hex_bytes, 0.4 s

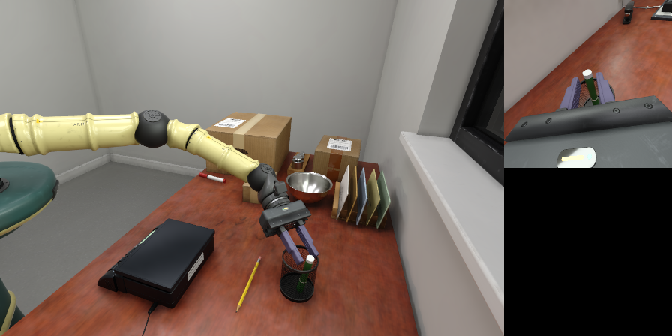R 125 408 434, 42 43 -80, -89 1 -46, 30. Camera 527, 1 42 91, 100 -2 0

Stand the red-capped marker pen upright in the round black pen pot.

83F7FD7378157DA7E9B95
